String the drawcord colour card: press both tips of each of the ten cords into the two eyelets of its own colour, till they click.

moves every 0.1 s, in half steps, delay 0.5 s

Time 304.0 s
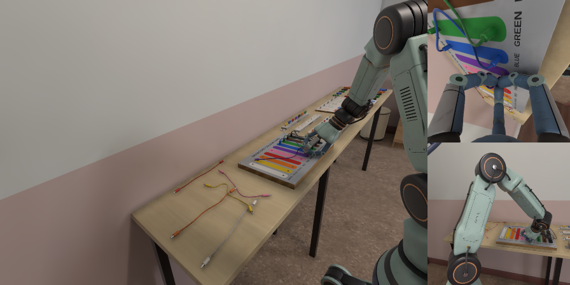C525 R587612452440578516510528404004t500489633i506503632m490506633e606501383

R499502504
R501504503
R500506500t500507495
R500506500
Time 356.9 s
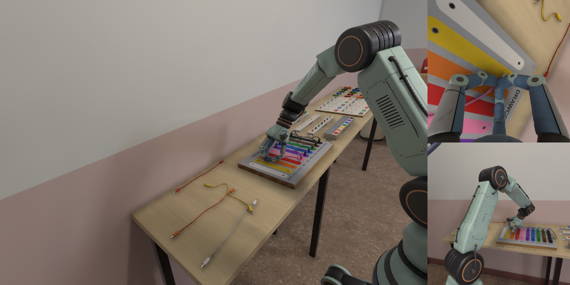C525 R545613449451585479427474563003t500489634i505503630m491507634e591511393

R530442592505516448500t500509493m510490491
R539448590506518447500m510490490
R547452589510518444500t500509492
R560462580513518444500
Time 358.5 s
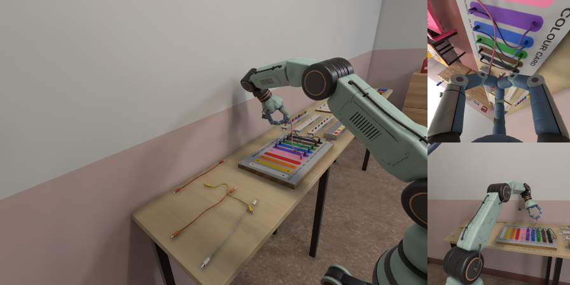C525 R573591484561579502468523592003t500489634i505503630m491507634e577530407

R483528482
R492516490
R497506498
hold
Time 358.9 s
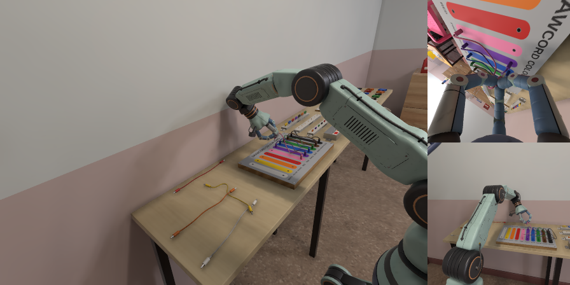C525 R559604473564577502469523592003t500489633i505503631m491507634e568533403

R500500500
hold
R502506501499500502500
R501514503496500502500
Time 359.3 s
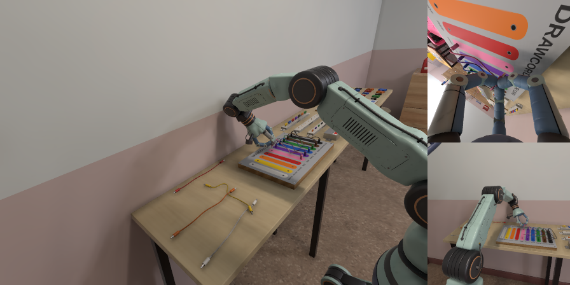C525 R557608471564577502469523592003t500489633i505503631m491507634e566534403

R501516503
R499514502
hold
hold
R500502500
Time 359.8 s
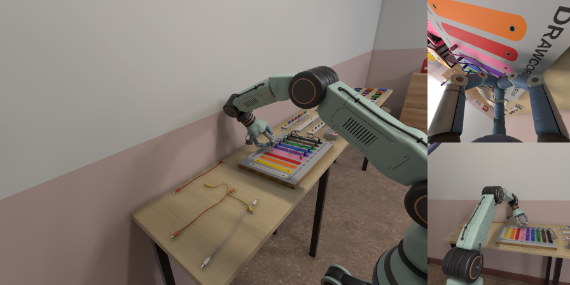C525 R557610471563578501469524592003t500489633i505503631m491507634e566535403

Rm508490491
Rt500509492i499500501m509490490
Rt500510492i498499501m510489490
hold
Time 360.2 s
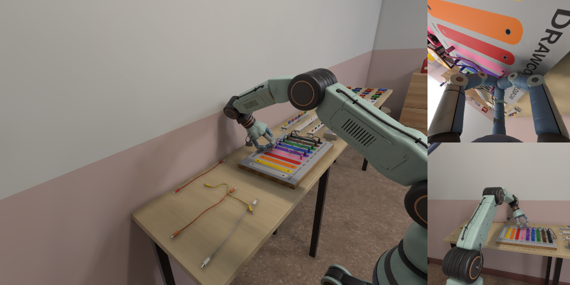C525 R557611471563578501469524592003t500489633i505503630m490507634e566536404

R500500500
R500496500t500511491m510489489
R501496498497500501500t500509493i500500501m508490491
R503496495494500501500t500508493m508491492
R503500495496500499500m508492492
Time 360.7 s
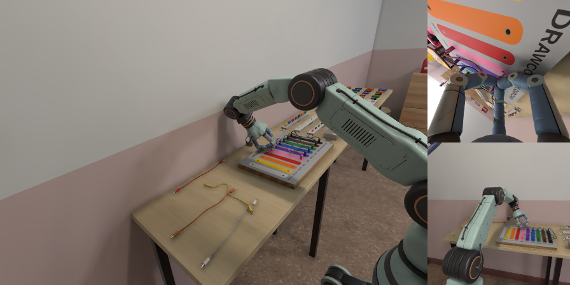C525 R557611471563578501469524592003t500489633i505503630m490507633e566536404

R502502497t500508494
R501506498
R500506500
hold
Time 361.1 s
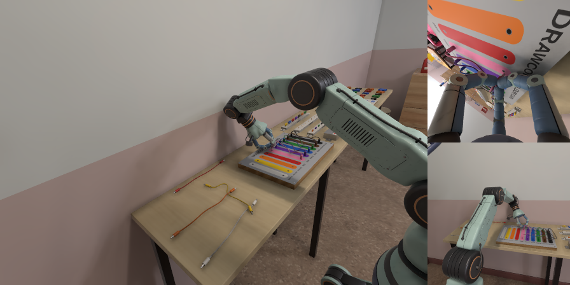C525 R557611471563578500469525592003t500489633i505504631m490506634e566536404

hold
hold
hold
hold
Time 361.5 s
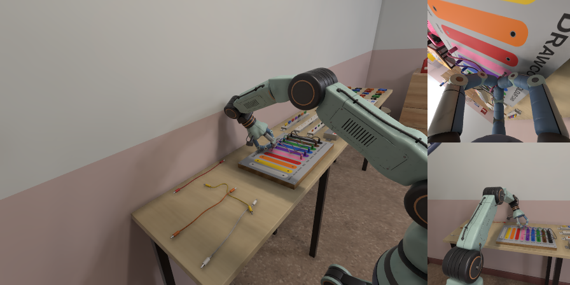C525 R557611470563578499469527591004t500489633i506504631m490506634e566536404

R497500501
hold
R494502501
R494502501
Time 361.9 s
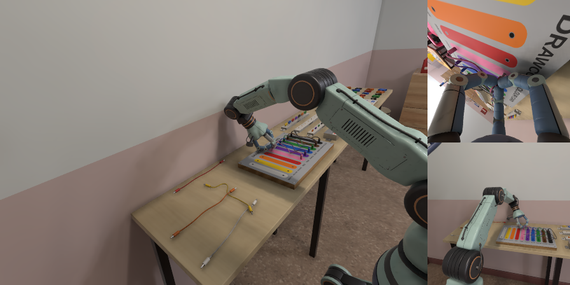C525 R557612470563578499469527591004t500489633i506504631m490506633e566536404

R494502498
Rt500509493i498499500m510492491
R496502499501500503500i498498499m511492490
R497504501499500504500t500510492i497497498m511491489
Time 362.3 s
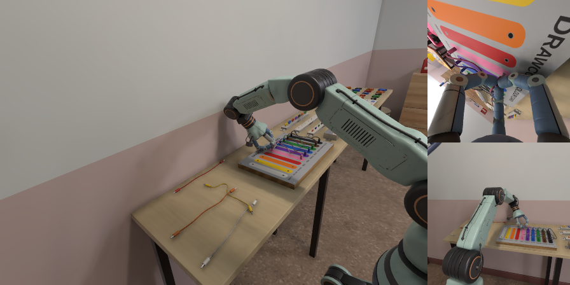C525 R556612470563578499469527591004t500489633i506504631m490506633e566536404

R501504503500500507500i497498498
R502502504501500510500
R501502503501498510500t500508494i499500500m508492492
R500502500500498507500i498499499m509491491
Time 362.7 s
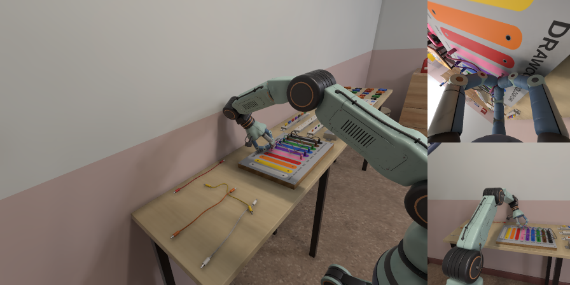C525 R556612470563578499469527591004t500489633i506504632m490506633e566537404

R499502497501500506500t500509493m510490490
R499502497501500506500t500510492i496498498
R498502499501500506500
R500502500499500504500i497498498
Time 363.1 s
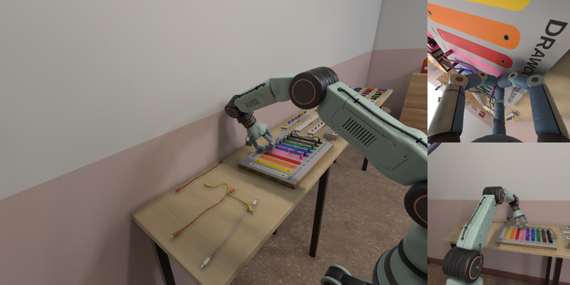C525 R556612470558581499467525591003t500489633i506503632m491507633e567535404

R499502502499500504500t500509493i498499499
R499502502t500510492i497498498
hold
hold
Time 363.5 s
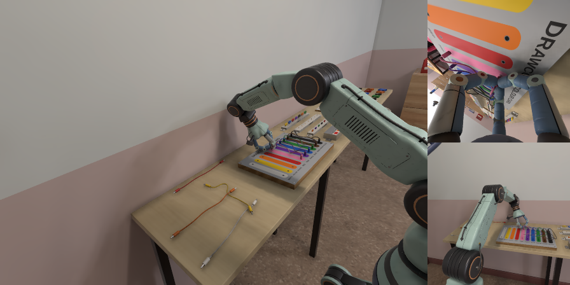C525 R555613470555584500465523591003t500489633i506504632m490507633e568532403

Rt500505496i498499499m506494495
Rt500500501i499500500m501500500
Rt500498500i502501500m498501500
Rt500496500i504503500m496502500
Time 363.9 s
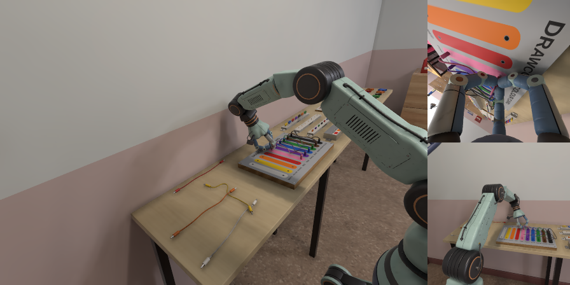C525 R555613470553585500465522591003t500489633i506504632m490507633e569531403

Rt500492499i510505500m493503499
Ri509505501
Rt500497500m497501500
Ri506503502
R502502501503510507500i506503502m500499500
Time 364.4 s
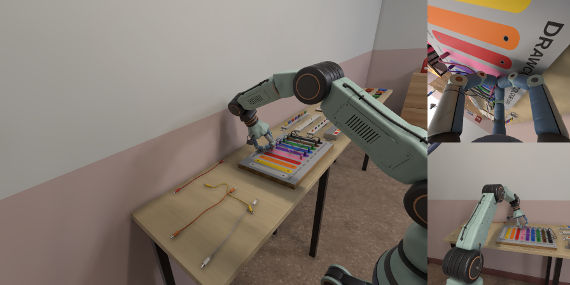C525 R555613470553585500465522591006t500488633i506504632m489508633e569531403

R504500501507528522500i506503503
R507498500511540531500i506504503
R507496500513544535500i503502502
R506494499512544537500i499500500
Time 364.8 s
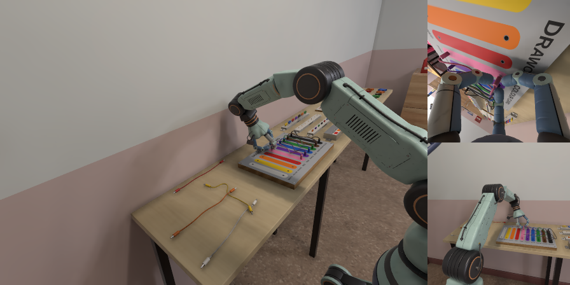C525 R555613470552585500465522591019t500481633i512507631m484510633e569531403

R507494500512544537500i498499499
R507496500513544535500i498499499
R507496497513544535500
R507496497510534528500
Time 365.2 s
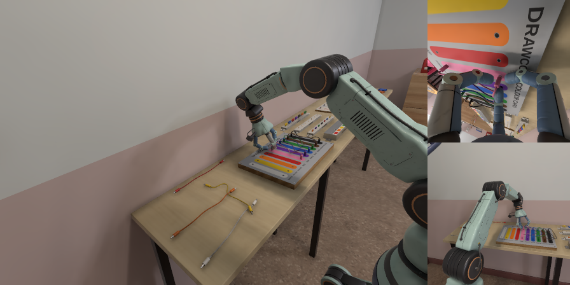C525 R556613470537593496483511598023t500482633i518510634m484509633e573527402

hold
hold
R499500502500500500500
hold
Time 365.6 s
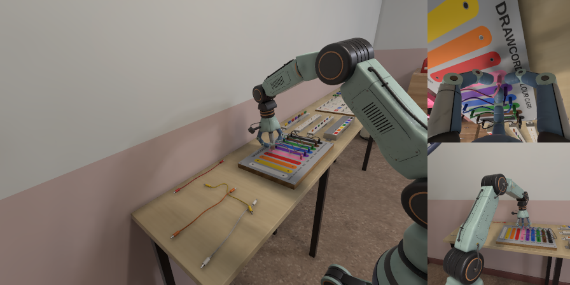C525 R556612470509600497515501599022t500482633i517510633m484509633e582519398

R500500500
Rt500502500i498499500m502499500
R497500501t500505500i495497500m504497500
R496500502m504497500
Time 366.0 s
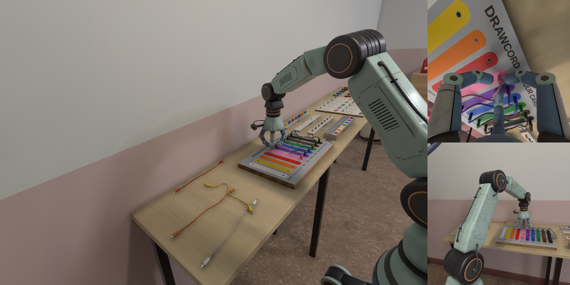C525 R557612470500600500526500597022t500482633i517510633m484509633e586514395

R496500502t500505500i495497500m505497500
Rt500504500i495497500m505498500
Rt500505500i495497500m505498500
Rt500505500i495497500m505497500
R503502499t500502499i497498498m503498498
R503506499t500510493i486492489m514492489
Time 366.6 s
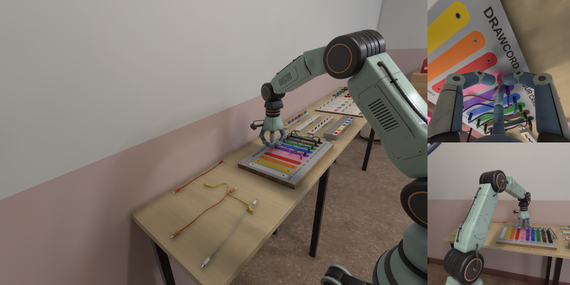C525 R556612470500600500526500597012t500486633i513507633m487507633e585515396

R500510500t500517486i478487478m522487478
R500512500t500520484i475486474m525485474
R500512500
R500512500
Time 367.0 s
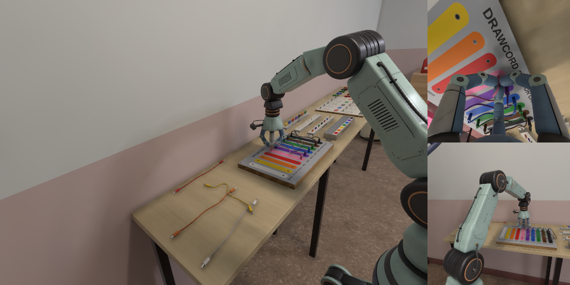C525 R556611470500600500526500597004t500490634i509505634m491505634e586515396

R500514500
R500514500
R500516500
R500520500
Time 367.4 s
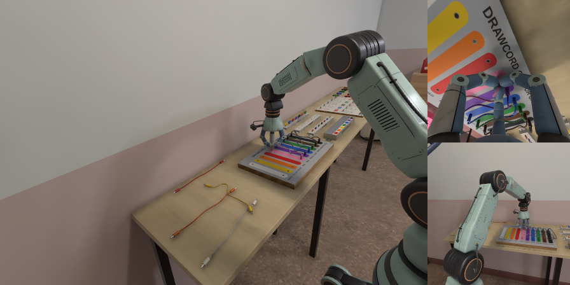C525 R556612470500600501525499597003t500491633i508505633m491505633e585515396

hold
hold
R502512501t500518485i476486476m524486476
R502504501t500510491i484491485m516491485
R500500500t500497498i500500496m500500496
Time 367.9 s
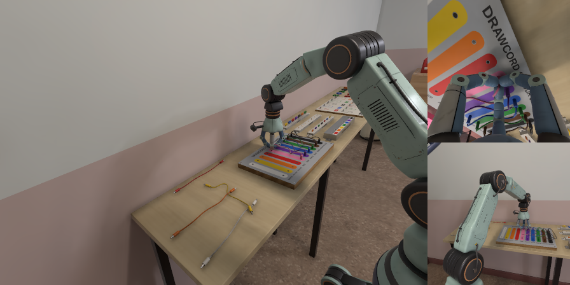C525 R556613470500600501526499597003t500491633i508505633m491505633e585515396

R500498500t500489501i509505500m491505500
R500494500t500488501i510506500m490506500
R500490500i510506502m490506502
R500478500t500497500i504503501m496502501
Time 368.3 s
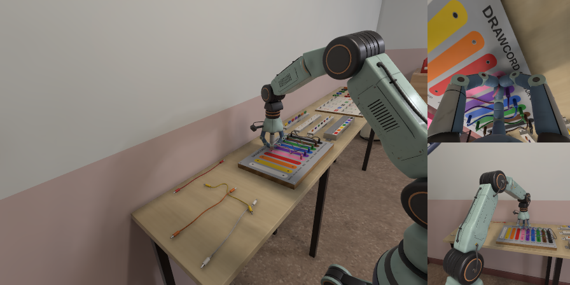C525 R556613470500600501525499597003t500491633i508505633m491505633e585515396

R495466497i501501500
R479452488499496502500m501500500
R459446478501490503500
R431462459503482502500
